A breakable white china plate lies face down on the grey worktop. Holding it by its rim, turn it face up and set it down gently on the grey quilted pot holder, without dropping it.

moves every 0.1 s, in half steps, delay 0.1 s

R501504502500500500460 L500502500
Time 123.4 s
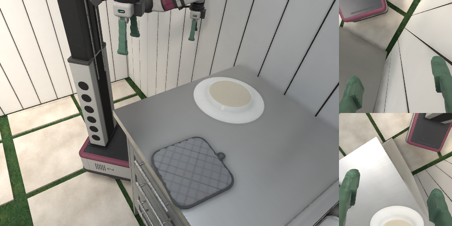C544 R476590413500600500520500598100e442499381 L539637534500600500520500598100e481601532

R508506502504510500460 L500502500
R520510501512526497460e462560474
R529516498519540493500e446602463 L499502498
R534520495522548493460e458588475
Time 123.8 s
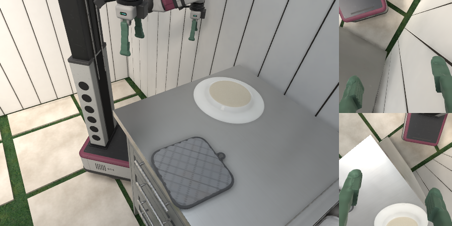C544 R479591414502600507533493594091e439504378 L539637534500600500520500598100e481601532

R543524494526554495464e464618480
R557526499528556496500e471650488
R569528503529558498500
R576532504531558499500
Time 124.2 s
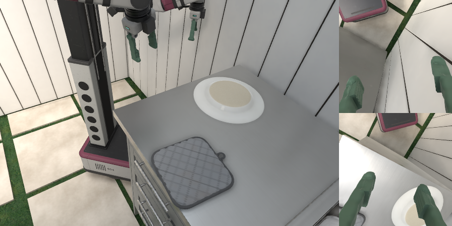C544 R490595412512596524567474569056e430532374 L539636533500600500520500598100e481601532

R584534505532558501500
R590534507530558502500
R595536508531558504500
R601536509531558504500
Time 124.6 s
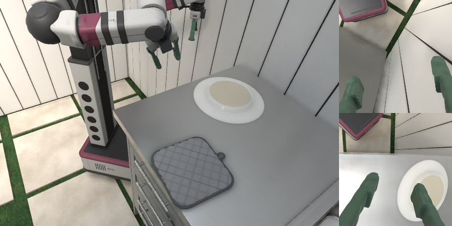C544 R509603414524589539590464525051e436562380 L539636533500600500520500598100e481600532

R606538513530558507500
R609538513531558508500
R613538513530558509500
R616540514530558509500
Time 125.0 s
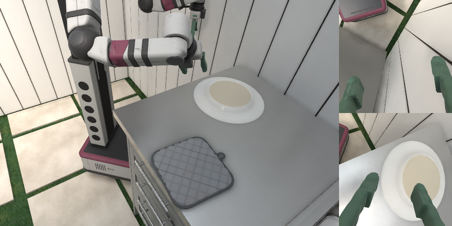C544 R532611417537580547593471476051e451579391 L539637533500600500520500598100e481601532

R612542516530558509500
R609544513528556510500
R596544512523550509500
R578546510519542507500
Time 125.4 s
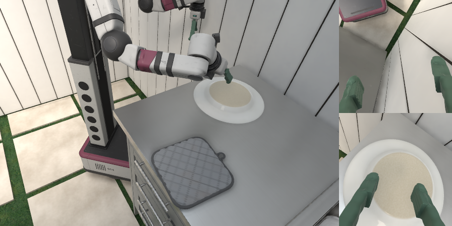C544 R557620421549573547576490436051e469586402 L539637533500600500520500598100e481601532

R555544505513532506500
R535542499507522503500
R517532496502512499500
R506516494499506498500
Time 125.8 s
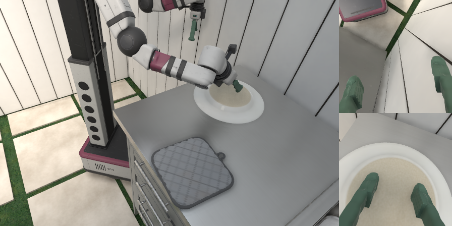C544 R568629423556571544562501421051e479586411 L539637533500600500520500598100e481600532

R501504494
hold
hold
hold
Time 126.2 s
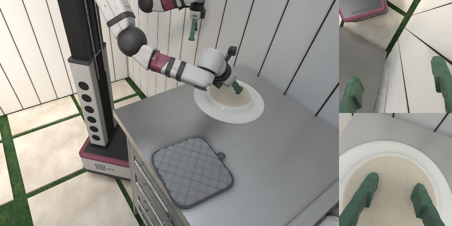C544 R568630423556571543561500420051e479586411 L539637533500600500520500598100e481600532

hold
R501504497
hold
hold
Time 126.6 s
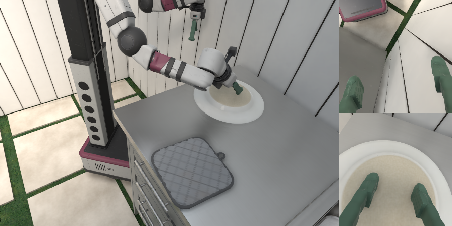C544 R568630422556571543561500420051e479586411 L539637533500600500520500598100e481600532

hold
R500512500
R500528500
R500536500
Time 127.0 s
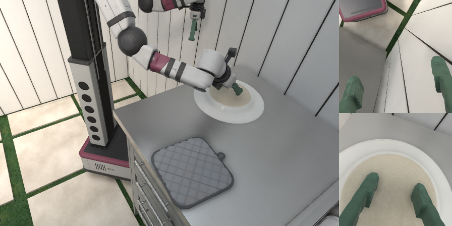C544 R568632422556571543561500420051e479586411 L539637533500600500520500598100e481600532

R500532500
R500530500
hold
hold
